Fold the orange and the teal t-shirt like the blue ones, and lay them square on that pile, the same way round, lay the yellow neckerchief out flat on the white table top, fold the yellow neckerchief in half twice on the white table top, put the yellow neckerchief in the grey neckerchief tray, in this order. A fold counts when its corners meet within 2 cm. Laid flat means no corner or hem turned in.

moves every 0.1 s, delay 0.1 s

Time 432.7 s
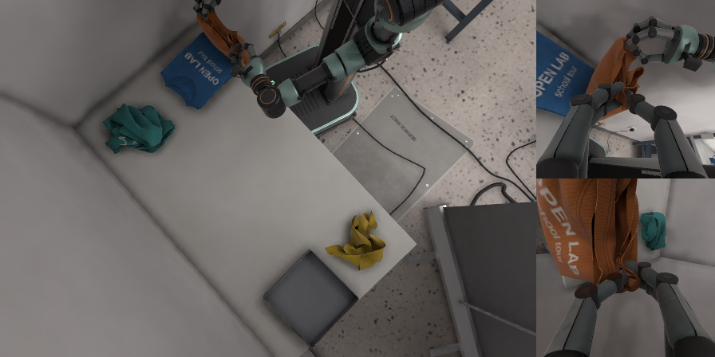C584 R454779408453570447452429448000t500500644i512507648m488517644e554728472 L480780380458534584550431553000t500502645i512491648m488487644e573739364

R486507490501501500500 L486507491495503500500
R486508490 L487508491493503501500
R487509490 L488509491493503501500
R487511490 L487509491493502501500
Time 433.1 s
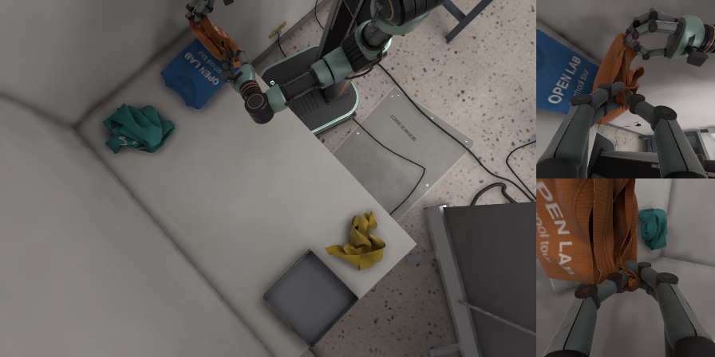C584 R448782404453571448451430448000t500500644i512507648m488517644e548732467 L474783376461540583553435555000t500502645i512491648m488487644e566739360

R488511491501501500500 L487510491494502501500
R488511491 L488511491494502501500
R489511491 L489511491494503501500
R488512490 L489511491493503501500
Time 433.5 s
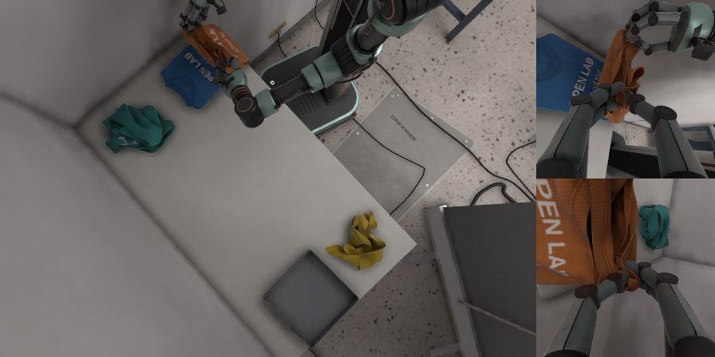C584 R443787400452572449451430448000t500500644i512507648m488517644e542735462 L469788372464546581555441559000t500502645i512491648m488487644e559739357

R489511490501500500500 L488511491493502501500
R489511490 L488511491494502500500
R489511491 L489510490494503500500
R489512491 L489510490493503500500
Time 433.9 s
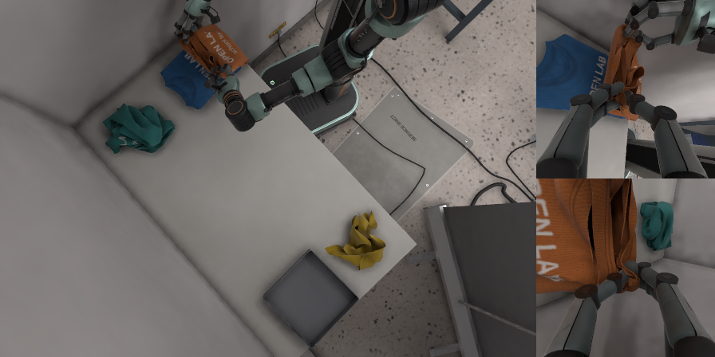C584 R438793396452572450451431447000t500500644i512507648m488517644e537737458 L463793368466553578558447562000t500502645i512491648m488487644e552739353

R489512490 L489511490492502499500
R489511490501500499500 L489511491493502499500
R489511490 L488511491493503500500
R489512490 L489511491493503500500
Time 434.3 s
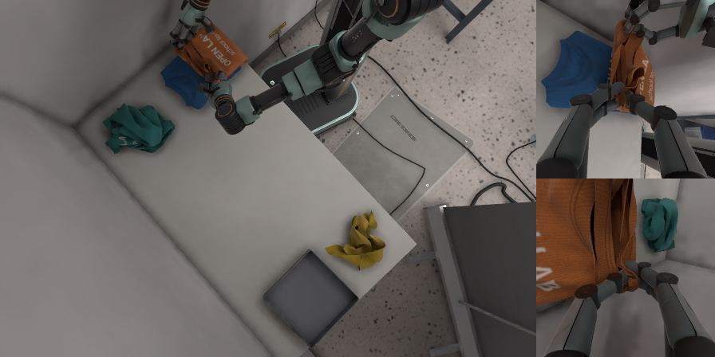C584 R433798391453573450451431447000t500500644i512507648m488517644e530738455 L459798364470561573560452564000t500502645i512490648m488487644e545737350

R489512490 L489511490493502499500
R489511490 L489510490493502499500
R489510490 L488510490493502500500
R489510490501500499500 L489510490493502500500
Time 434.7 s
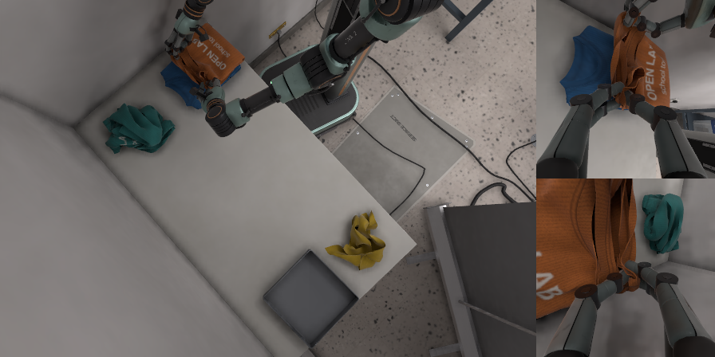C584 R428803387453573450450432447000t500500644i512507648m488517644e524739451 L454803359473568569562458566000t500502645i512490648m488487644e538734347

R490509491 L490509491493502500500
R491508492 L491507492494502501500
R494505494 L494504495496501500500
R496502496501501500500 L497502497497500500500
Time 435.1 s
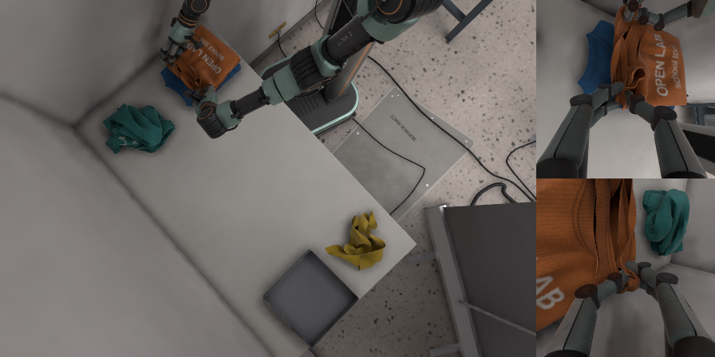C584 R423808383454574451450433446000t500500644i512507648m488517644e517739448 L449808355475573563564464568000t500502645i512490648m488487644e531731344

L499500499
R501499500500500500500
R501499501
hold
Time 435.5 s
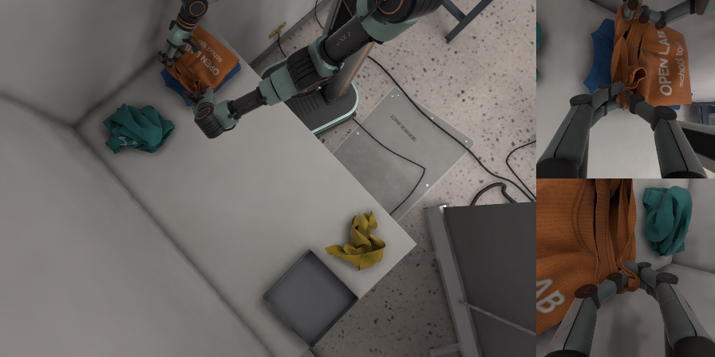C584 R422808382454574452449433446000t500500644i512507648m488517644e515739446 L448809354475575561564466568000t500502645i512490648m488487644e530731344

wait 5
L501499500
hold
Rt500524484i500473485 Lt500474483i500526487m500513495
R500498499t500511492i500485491m500492497 L500499499t500486490i500515492m500506498
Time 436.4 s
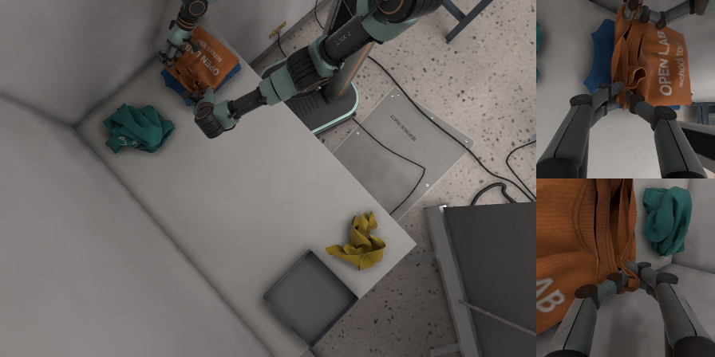C584 R422809382454574452449433446000t500500644i512507648m488517644e515739447 L448809354475575561564466568000t500502645i512490648m488487644e530731344

R499497498t500489500i500505497m500502501 L499499498t500509498i500497497m500495501
R499497498t500476502i500518499m500509502 L499499497t500523501i500485499m500488503
R499497498t500472502i500520499m500510502 L499500497t500526501i500482499m500487502
R500497498t500477502i500518500m500509502 L499500498t500522502i500483501m500490502
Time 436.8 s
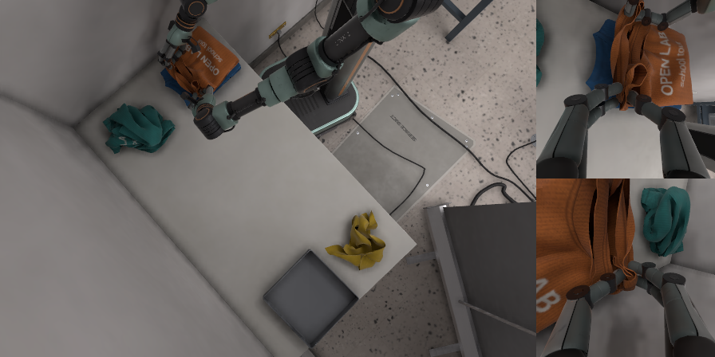C584 R421808381454574452449433446015t500486645i512515646m488520646e515739446 L447809353475575561564466568015t500514645i512484646m488480646e529730343

R500497499t500490500i500508500m500504501 L499499498t500509500i500493500
R500497499t500499500i500502500m500501500 L499499498t500501500m500499500
R499497499 L499499498
R499497498i500499500 L499500498t500497499i500502499m500503499
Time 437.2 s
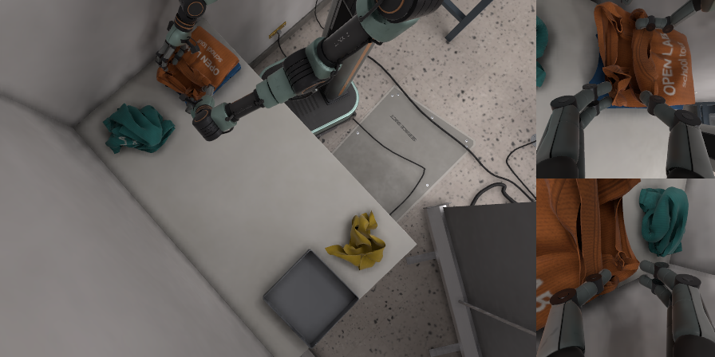C584 R421807380454574452449433446038t500472645i512527646m488526647e515739445 L446809352475575561564466568038t500528645i512473646m488474647e528729342

R499497498 L499500497t500493498i500506499m500506499
R499497498 L499499497t500491498i500507499m500508499
R499497498 L499499498t500494499m500506499
R500497498 L499499498
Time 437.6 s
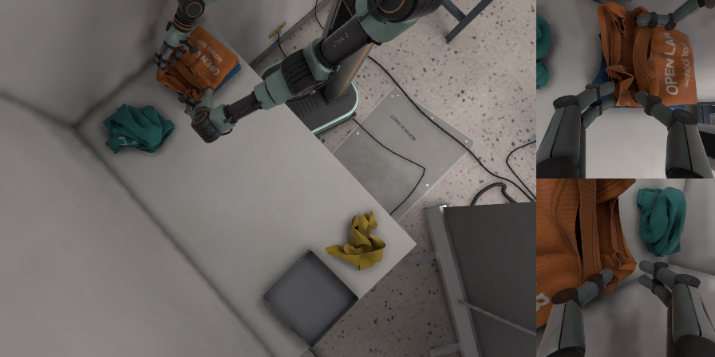C584 R420806379454574452449433446036t500473645i512526646m488526646e514739445 L445809351475575561564466568025t500521644i512478645m488480646e526728341

R500497498 L499499499m500501500
L500499499t500501501i500500501
Lm500499501
Lt500502501i500499501
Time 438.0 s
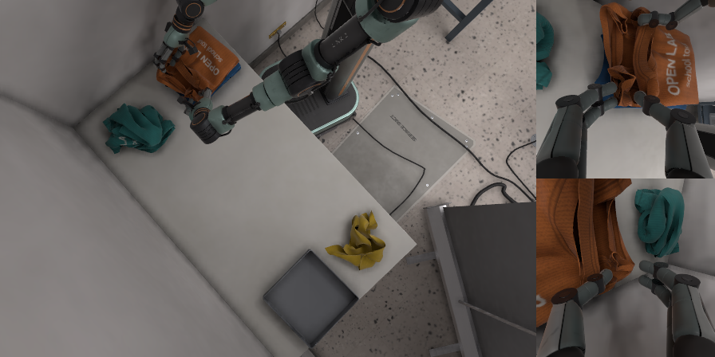C584 R420806379454574452449433446036t500473645i512526646m488526646e514739444 L445809350475575561564466568023t500520644i512480646m488481645e525727340

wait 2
R501496501t500495500i500505500m500506500 L500499499
R501492501t500490500i500510500m500510500 L498498497t500505501i500495501m500495501
R503486500i500509500 L495494493t500513501i500488501m500487501
R506483499499499499500 L495490489t500516500i500484500m500483500
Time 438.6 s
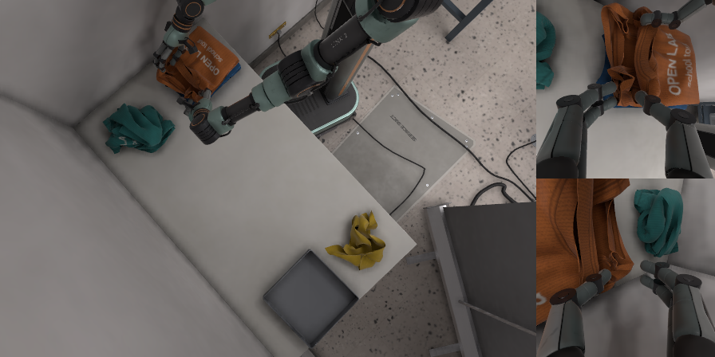C584 R420804379454574452449433446044t500469645i512530646m488530647e514739444 L444809350475575561564466568026t500522645i512479646m488480646e524726339

R513482497497496496500 L499485485t500513500i500486500m500485500
R521485495495492493500 L505481483
R528488493494490492500 L511477481m500496500
R532493492493490491500 L515476480500500501500
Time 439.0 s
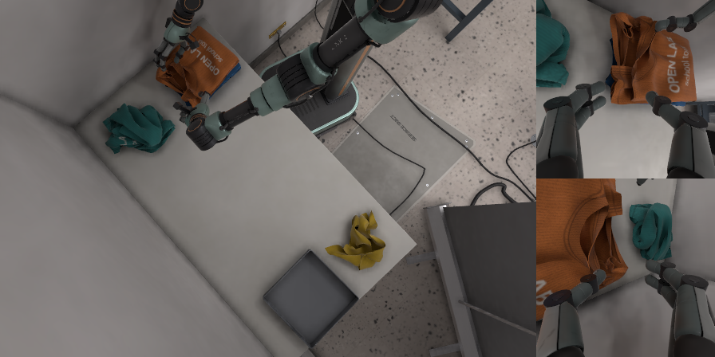C584 R425798377461575447449434445055t500463645i512535646m488535646e517739445 L443804344475575561564466569057t500538645i512463647m488463647e525726337

R531497490492490491500 L518477480500500503500t500501500
R528502489492490491500 L520479480500499505500
R527506489493490491500 L522482480500499506500
R525509489493491491500 L523483480501499506500
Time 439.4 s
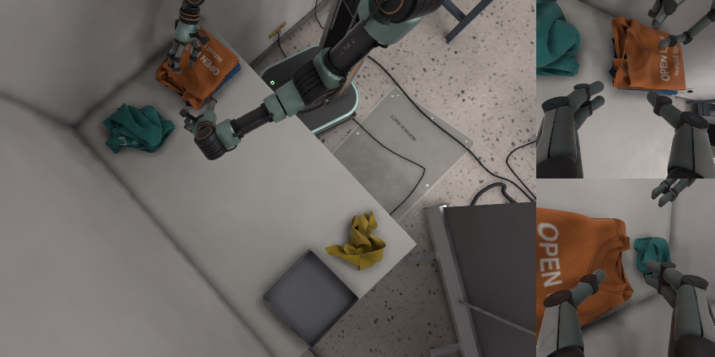C584 R437797373478573435448435445055t500463645i512535646m488536646e520739447 L450795335472574560565469569060t500539645i512462647m488462647e535732335

R521509490494492493500 L520486483501499505500
R516508492495494495500 L516489487500499504500
R511506495497496496500 L512492492
R507504498498497497500 L508495496500500501500
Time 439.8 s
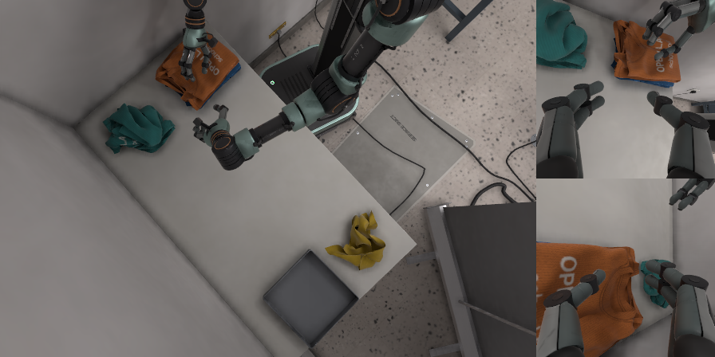C584 R446800368493568427448435444055t500463645i512535646m488536646e518739447 L458789328465572560566473570060t500539645i512462647m488462647e547735331

hold
L501499500
hold
R501499500 L501499500
